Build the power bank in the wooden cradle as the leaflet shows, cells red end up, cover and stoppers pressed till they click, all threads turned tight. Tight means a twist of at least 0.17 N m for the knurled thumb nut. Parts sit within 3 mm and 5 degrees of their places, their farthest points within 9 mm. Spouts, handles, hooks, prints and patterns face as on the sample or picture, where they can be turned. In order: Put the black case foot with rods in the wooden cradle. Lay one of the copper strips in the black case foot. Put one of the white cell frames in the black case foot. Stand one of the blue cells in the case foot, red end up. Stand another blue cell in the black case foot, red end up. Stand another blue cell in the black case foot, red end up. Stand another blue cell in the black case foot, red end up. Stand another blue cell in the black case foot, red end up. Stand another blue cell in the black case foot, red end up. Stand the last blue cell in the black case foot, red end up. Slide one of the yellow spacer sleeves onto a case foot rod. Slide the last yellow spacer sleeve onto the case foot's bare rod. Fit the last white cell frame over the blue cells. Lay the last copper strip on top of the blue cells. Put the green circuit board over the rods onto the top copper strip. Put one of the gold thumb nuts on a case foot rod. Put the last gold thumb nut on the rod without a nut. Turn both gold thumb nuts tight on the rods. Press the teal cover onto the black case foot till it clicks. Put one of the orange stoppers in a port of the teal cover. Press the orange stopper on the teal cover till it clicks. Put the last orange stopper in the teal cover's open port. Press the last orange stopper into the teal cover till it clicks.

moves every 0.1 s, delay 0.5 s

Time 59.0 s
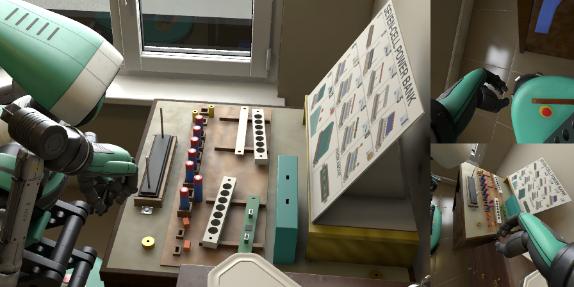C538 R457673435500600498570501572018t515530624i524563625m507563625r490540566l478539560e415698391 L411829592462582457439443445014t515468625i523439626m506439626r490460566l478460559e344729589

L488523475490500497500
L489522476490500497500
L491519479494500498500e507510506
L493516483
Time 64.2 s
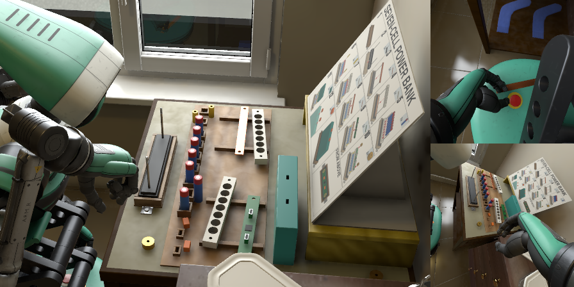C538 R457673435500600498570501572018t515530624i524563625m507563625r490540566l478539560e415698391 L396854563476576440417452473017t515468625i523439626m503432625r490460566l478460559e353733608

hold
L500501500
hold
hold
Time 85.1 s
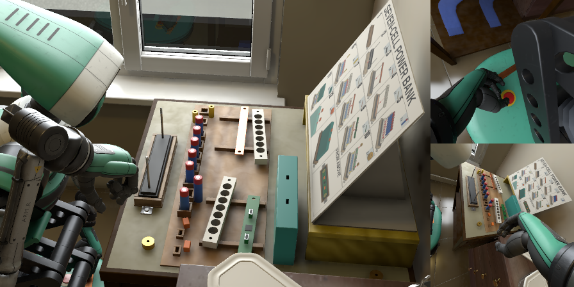C538 R457673435500600498570501572018t515530624i524563625m507563625r490540566l478539560e414698391 L397856557440564453420446527013t515468625i521419626m505460610r490460566l478460559e380743626

L508500506
L508500507
L509500507
L509500506
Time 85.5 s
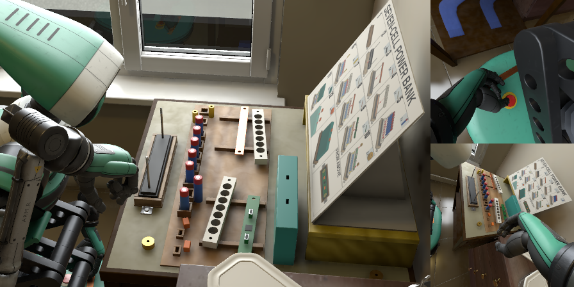C538 R457673435500600498570501572018t515530624i524563625m507563625r490540566l478539560e414698391 L400856557440564453420446527014t515468625i521418626m505460610r490460566l478460559e381744626

L507500505
L505500505
L503500503
hold
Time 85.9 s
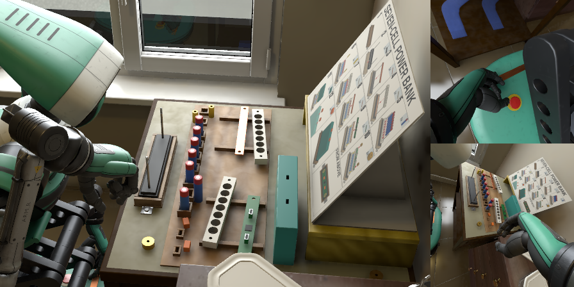C538 R457673435500600498570501572018t515530624i524563625m507563625r490540566l478539560e414698391 L403856560440564453420446527014t515468625i521418626m505460610r490460566l478460559e383743628

hold
L502500500
L504500500
L507500500
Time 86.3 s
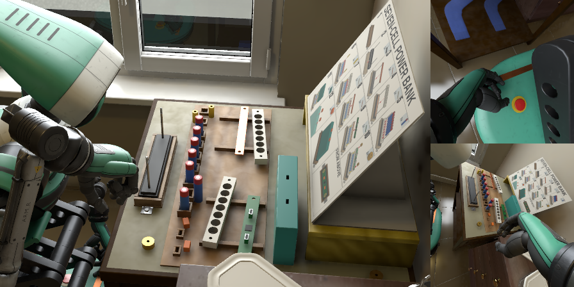C538 R457673435500600498570501572018t515530624i524563625m507563625r490540566l478539560e414698391 L406856562440564453420446527014t515468625i521418626m505460610r490460566l478460559e385743629

L510500499
L512500498
L511500498
L511500497
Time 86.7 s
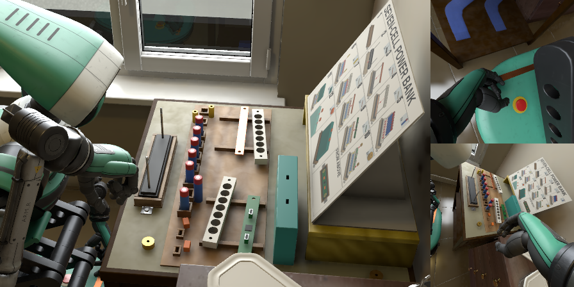C538 R457673435500600498570501572018t515530624i524563625m507563625r490540566l478539560e414698391 L407856562440564453421446527014t515468625i521418626m505460610r490460566l478460559e385743629

L512499497
L511499496
L511500496
L510500496
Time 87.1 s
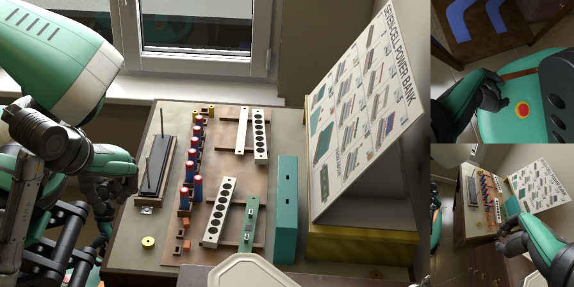C538 R457673435500600498570501572018t515530624i524563625m507563625r490540566l478539560e414698391 L411856562440564453421446527014t515468625i521418626m505460610r490460566l478460559e386745628

L510500496i499498500
L509500496
L507500497
L505500498i499498500
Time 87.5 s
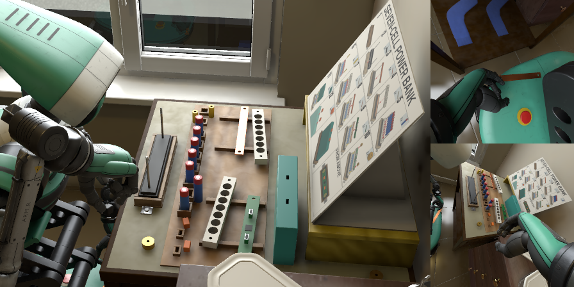C538 R457673435500600498570501572018t515530624i524563625m507563625r490540566l478539560e414698391 L416856561440564453420446527014t515468625i521417626m505460610r490460566l478460559e388746628

L503500498
Li500498500
Li501498500
Li502498500
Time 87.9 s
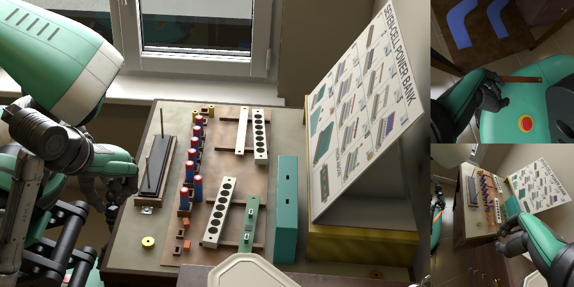C538 R457673435500600498570501572018t515530624i524563625m507563625r490540566l478539560e414698391 L420856559440564453421446527014t515468625i521418626m505460610r490460566l478460559e389748627

hold
hold
L499498501t500508500i502514499m501482512
L498495502t500513500i502511499m501471515
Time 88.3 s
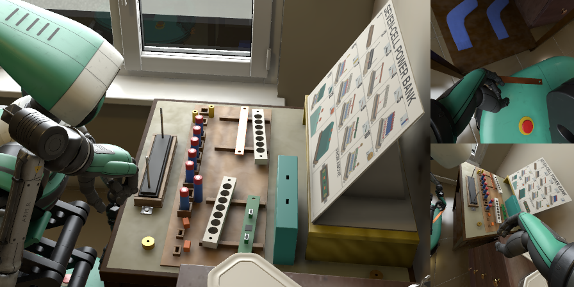C538 R457673435500600498570501572018t515530624i524563625m507563625r490540566l478539560e414698391 L421856559440564453420446527013t515468625i520419626m505460610r490460566l478460559e390749626

L496488503i502507499m501469513
L495480505
L498476512i500497500
L503477519
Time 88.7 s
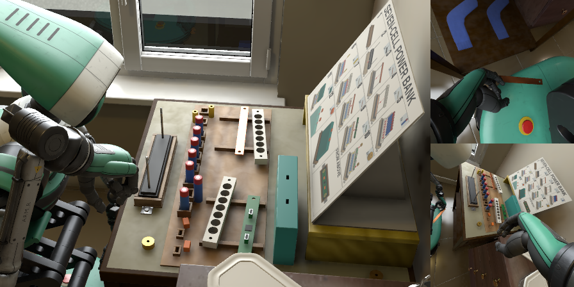C538 R457673435500600498570501572018t515530624i524563625m507563625r490540566l478539560e414698391 L421856558440564453420446527014t515468625i522418626m505459610r490460566l478460559e390749626

L508480526
L510483530
L510486528
L508489520
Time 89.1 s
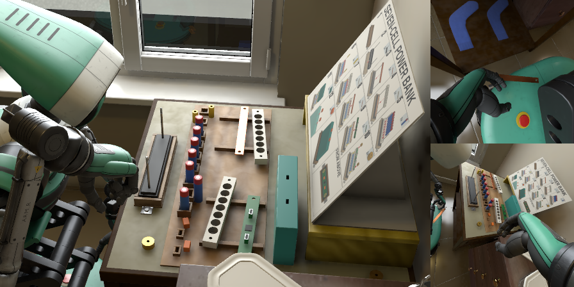C538 R457673435500600498570501572018t515530624i524563625m507563625r490540566l478539560e414698391 L419850560440565453420446527038t515480625i524427625m506427625r490460566l478460559e389745629

L504494511
hold
hold
hold
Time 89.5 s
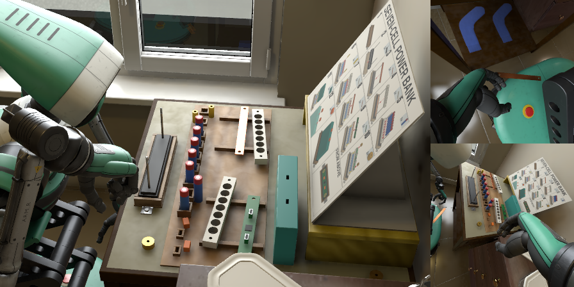C538 R457673435500600498570501572018t515530624i524563625m507563625r490540566l478539560e414698391 L423842572440565453420446527039t515481625i524426625m506426625r490460566l478460559e394733637

L500500500 B496500500
B485500500
B469500500
B455500500
B446500500
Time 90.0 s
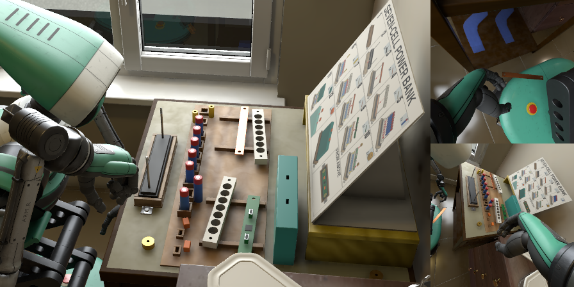C538 R457673435500600498570501572018t515530624i524563625m507563625r490540566l478539560e414698391 L424840576440564453420446527039t515481625i524426625m506426625r490460566l478460559e396729640

B444500500
B447500500
B456500500
B469500500
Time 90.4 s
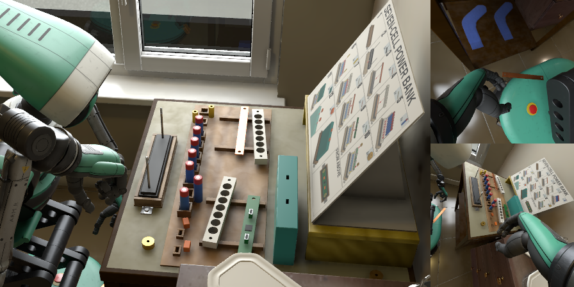C538 R450674436499600498570502572018t515530624i524563625m507563625r490540566l478539560e409698392 L416840577440564453421445527039t515481625i524426625m506426625r490460566l478460559e391729640

B485500500
hold
hold
hold
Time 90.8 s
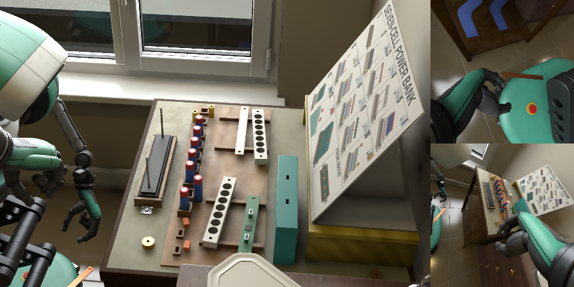C538 R425673439500600498570501572018t515530624i524563625m507563625r490540566l478539560e386698395 L393840579440564453420446527039t515481625i524426625m506426625r490460566l478460559e368729643

hold
hold
hold
hold
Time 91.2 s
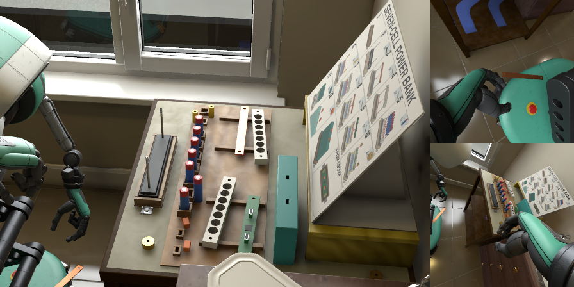C538 R420673439500600498570501572018t515530624i524563625m507563625r490540566l478539560e377698395 L387840580440564452420446527039t515481625i524426625m506426625r490460566l478460559e359729644

hold
hold
L504503499502497504500
L509506499504494508500
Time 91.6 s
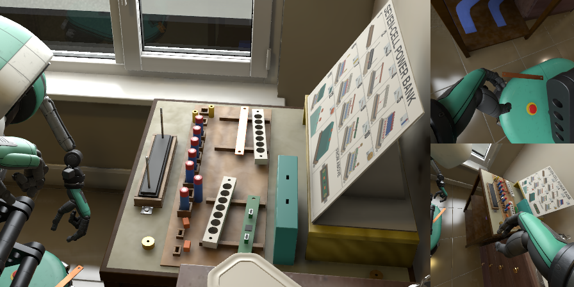C538 R420673440500600498570501572018t515530624i524563625m507563625r490540566l478539560e377698395 L387840580440564453420446527039t515481625i524426625m506426625r490460566l478460559e359729644

L513508498506492510500
L513509498507491512500
L514509498507490512500
L514509498507490512500
L514509498507490512500
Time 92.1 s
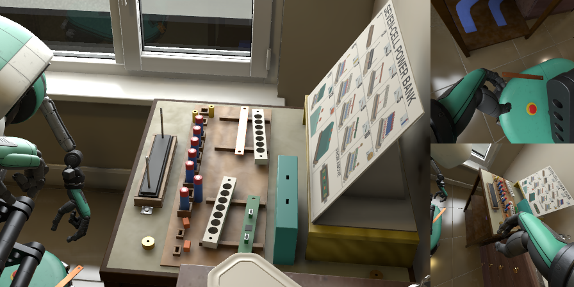C538 R420673439500600498570501572018t515530624i524563625m507563625r490540566l478539560e377698395 L388840580439563452421444525039t515481625i524426625m506426625r490460566l478460559e360730644

L514510498506490513500
L514510498506490513500
L513509497507491512500
L511508498507491512500
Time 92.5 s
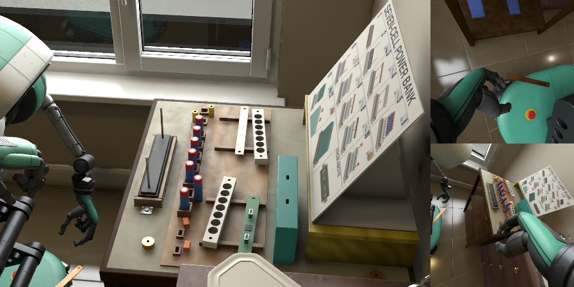C538 R420673439500600498570501572018t515530624i524563625m507563625r490540566l478539560e377698395 L393844579436557449430430510039t515481625i524426625m506426625r490460566l478460559e362736642

L510507499507490512500
L508507499507490513500
L507508498506490512500
L506514496502490510500
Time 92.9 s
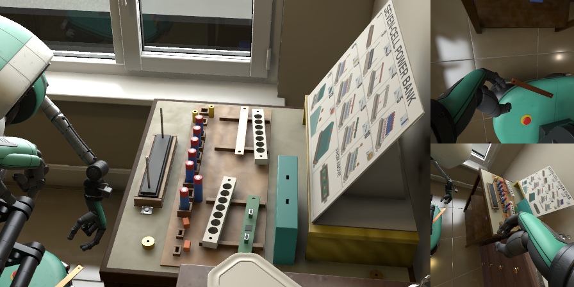C538 R420673440500600498570501572018t515530624i524563625m507563625r490540566l478539560e377698395 L399848578433550444444418493039t515481625i524426625m506426625r490460566l478460559e365745637

L505521494498490508500
L501524492496491506500
L496521490495491504500
L492514489497494502500
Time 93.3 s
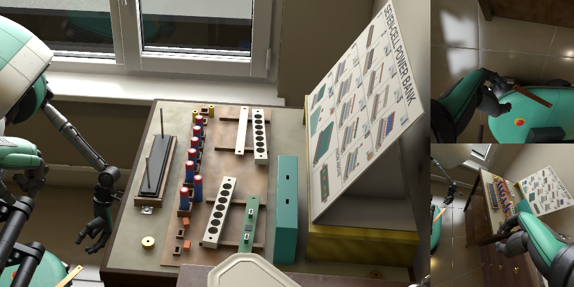C538 R420673440500600498570501572018t515530624i524563625m507563625r490540566l478539560e377698395 L403851577433543439462410478039t515481625i524426625m506426625r490460566l478460559e369752632

L491507488
L491503488
L492501489
L495500493
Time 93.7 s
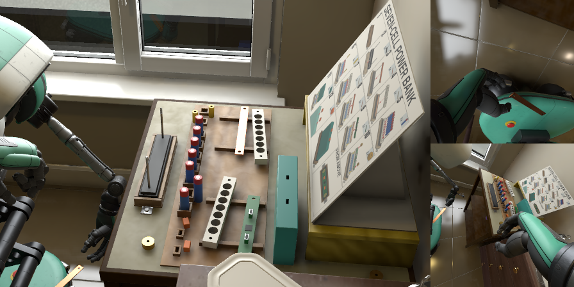C538 R420673440500600498570501572018t515530624i524563625m507563625r490540566l478539560e377698395 L405858575437534430477406475039t515481625i524426625m506426625r490460566l478460559e372760625

hold
L500499500
hold
hold
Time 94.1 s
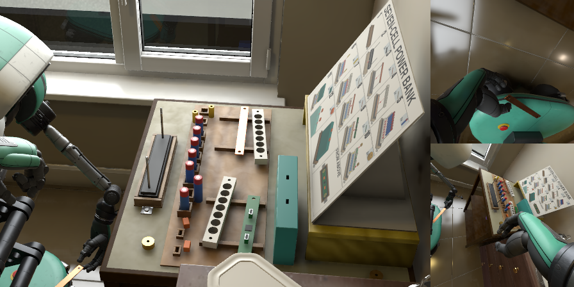C538 R420673439500600498570501572018t515530624i524563625m507563625r490540566l478539560e377698395 L402862569441531426481405476039t515481625i524426625m506426625r490460566l478460559e370763621

hold
L499500499t500492500i500505500m500505500
L498500498
L497500496m500505500
L496499494t500494499i500505500m500505500
L496499494t500495500i500505500m500505500
L497500495t500495500m500505500
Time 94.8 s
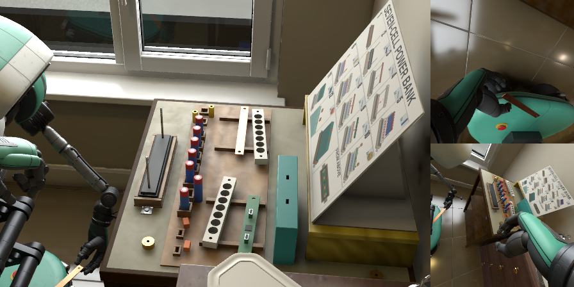C538 R420673439500600498570501572018t515530624i524563625m507563625r490540566l478539560e377698395 L401862568441531426480405476039t515481625i524426625m506426625r490460566l478460559e369763621

L498500497i500505500m500505500
Lt500495500i500505500m500505500
Lt500495500i500505500m500505500
L500500500t500495500i500505500m500505500
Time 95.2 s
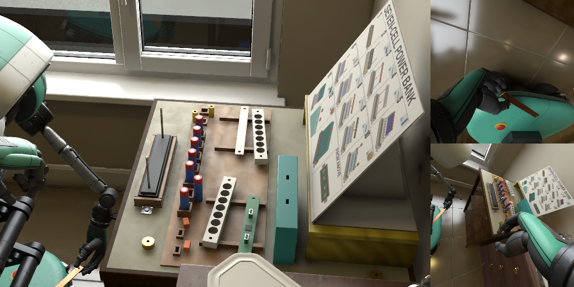C538 R420673439500600498570501572018t515530624i524563625m507563625r490540566l478539560e377698395 L399862566441531426480405476026t515473625i524431625m506432625r490460566l478460559e369763621

Lt500495500i500505500m500505500
Lt499495500i500505500m500505500
Lt499495500i500505500m500505500
Lt500498500i500505500m500505500
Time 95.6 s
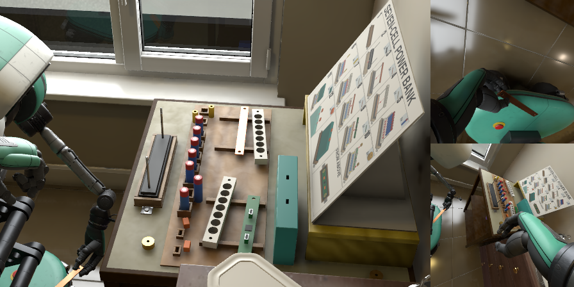C538 R420673439500600498570501572018t515530624i524563625m507563625r490540566l478539560e377698395 L399862565441531426480405476014t515467625i524437625m506438625r490460566l478460559e368763621

Lt500496499i500502500m500501499
Lt501487495i499505498m500505497r500500498l501500499
Lt502477490i498508495m499509494r500500497l501500497
Lt503472487i497512494m499513493
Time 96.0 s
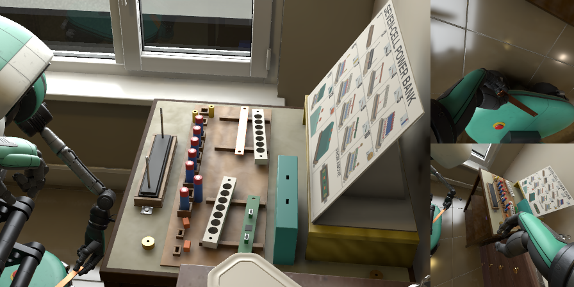C538 R420673439500600498570501572018t515530624i524563625m507563625r490540566l478539560e377698395 L399862565441531426480405476003t515462625i524443626m506444626r490460566l478460559e368763620

Lt503474488r500500497
Lr500500497l500500498
Ll500500498
L500498500r500500497l500499498
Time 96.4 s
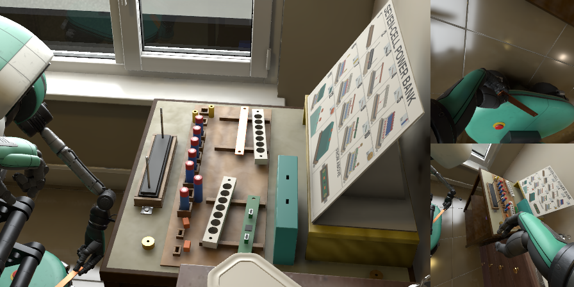C538 R420673439500600498570501572018t515530624i524563625m507563625r490540566l478539560e377698395 L399862564441531426480405476000t515460625i524446626m506446626r490460565l479460559e368763620

L500496500
L500494500r500500497l500499498
L500492500
L499488500500500501500
L499484499r500499498l500499498
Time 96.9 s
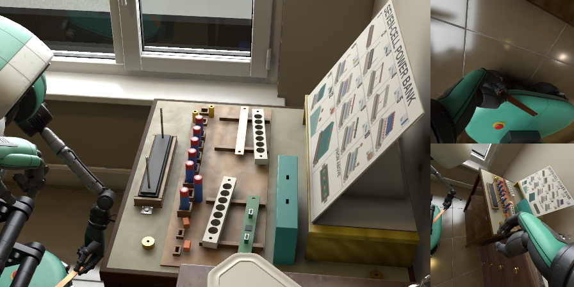C538 R420673439500600498570501572018t515530624i524563625m507563625r490540566l478539560e377698395 L398862564441531426480405476000t515458624i524446625m507446625r490460561l479460555e368763620

L499481499
L499480498
L499479498r499499499
L498478497
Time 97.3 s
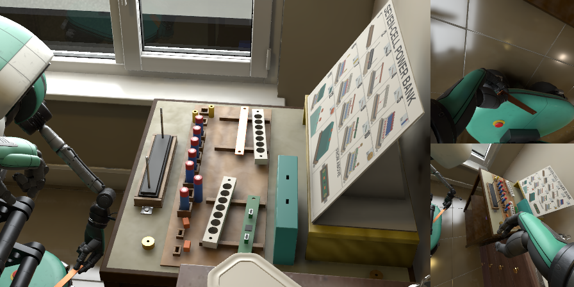C538 R420673439500600498570501572018t515530624i524563625m507563625r490540566l478539560e377698395 L398860564441531426480405476000t515458624i524446625m507446625r490460558l478459553e367762622

L497478497
L497479497r500498499
L498480497
L498482498
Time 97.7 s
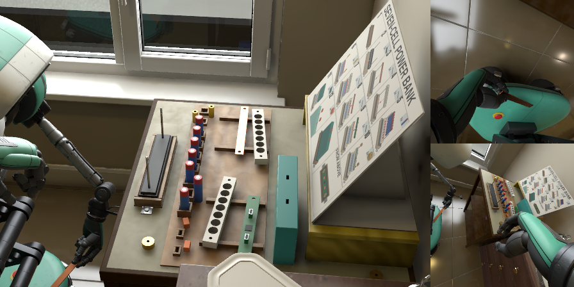C538 R420673440500600498570501572018t515530624i524563625m507563625r490540566l478539560e377698395 L398853564440531426481405476000t515458624i524446625m507446625r490459557l478458551e366758626

L499485499
L500488499
L500491500
L499494500
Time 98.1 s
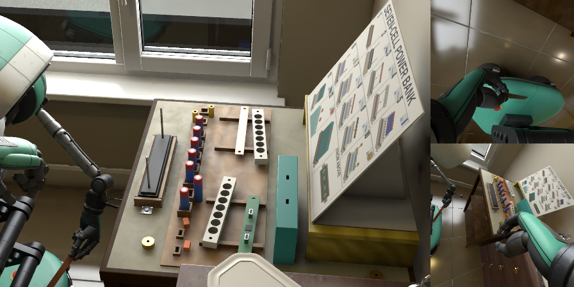C538 R420673440500600498570501572018t515530624i524563625m507563625r490540566l478539560e377698395 L397844563440531426481405475000t515459624i524446625m506447625r490458556l478458551e365753631

L500497500
hold
hold
hold
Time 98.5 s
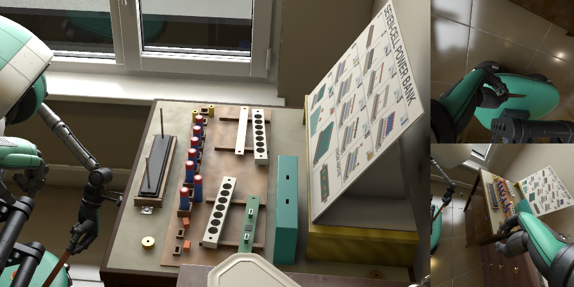C538 R420673440500600498570501572018t515530624i524563625m507563625r490540566l478539560e377698395 L397837562440531426481405476000t516459624i524446625m506447625r490457555l478458551e364749634

L505499507500499500500
L511498516500497500500
L516498523499496500500
L518499525499496500500
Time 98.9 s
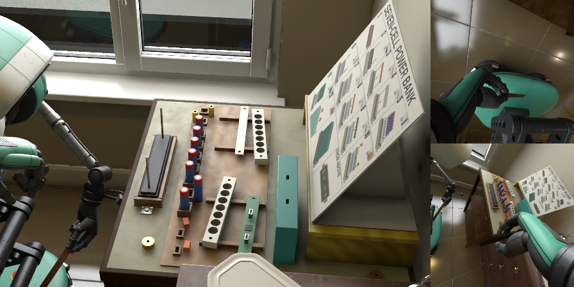C538 R420673439500600498570501572018t515530624i524563625m507563625r490540566l478539560e377698395 L397836562440531426481405476000t516459624i524446625m506447625r490457555l478458551e364749634

L519498526500496500500m499510495
L519498527500496500500
L519496528500495500500
L519494528500495500500
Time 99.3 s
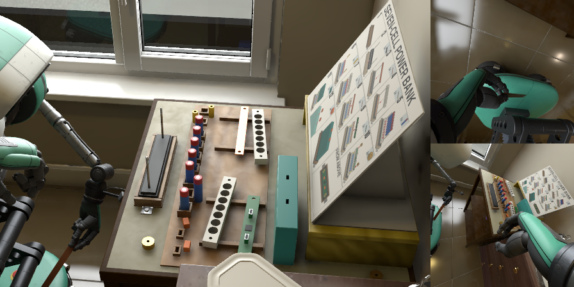C538 R420673439500600498570501572018t515530624i524563625m507563625r490540566l478539560e377698395 L399836565442531425481405475000t516459624i524446625m506447625r490457555l478458551e365747635

L518487528500493500500
L517479528500491500500e503478513
L515470528500489500500
L512464526499489501500
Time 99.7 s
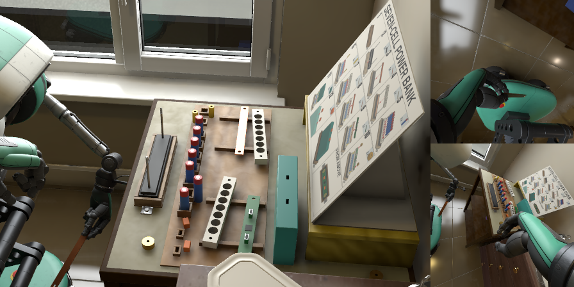C538 R420673439500600498570501572018t515530624i524563625m507563625r490540566l478539560e377698395 L407835576446531421483405475000t516459624i524446625m507447625r490457555l478458551e367745637

L510460524499489501500
L509458521499489500500e480478505
L506455517499490500500e469487499
L503453514500491500500
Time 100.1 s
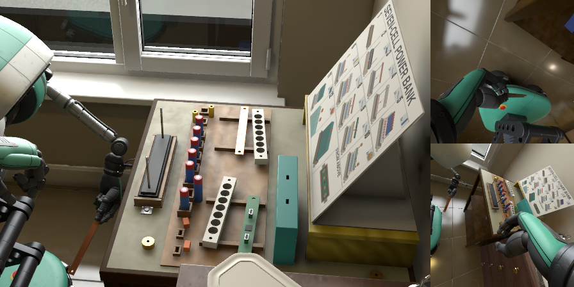C538 R420673440500600498570501572018t515530624i524563625m507563625r490540566l478539560e378698395 L416828589457531415486405472000t516459624i524446625m507447625r490457555l478458551e368735643

L500452509500494501500
L498452505499496501500
L497452502499497500500
L497452501499497500500
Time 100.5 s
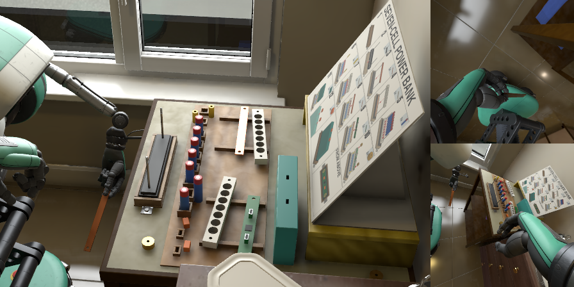C538 R420673440500600498570501572018t515530624i524563625m507563625r490540566l478539560e378698395 L421814598469531410490405471000t516459624i524446625m507447625r490457555l478458551e363726646

L496452500499497500500
L496453500499497501500e484498494
L497457500499497501500e489497496
L497464501e493497498
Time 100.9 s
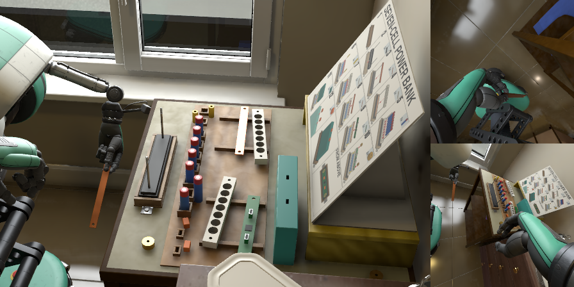C538 R420673439500600498570501572018t515530624i524563625m507563625r490540566l478539560e377698395 L422794602478532408493405469000t516459624i524446625m507447625r490457555l478458551e350723643

L497473501499499500500
L498481500499499500500
L500490500
hold
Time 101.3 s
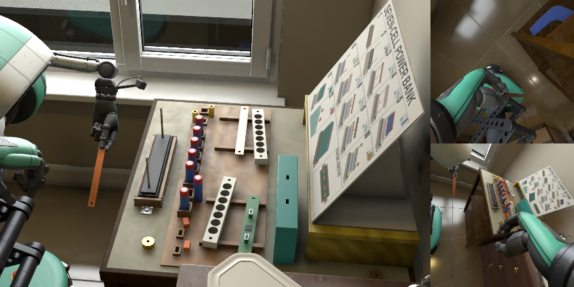C538 R420673440500600498570501572018t515530624i524563625m507563625r490540566l478539560e377698395 L421774602483532407494405469000t516459624i524446625m507447625r490457555l478458551e342722640

hold
L500500500499500500500
R500500500
L499498500
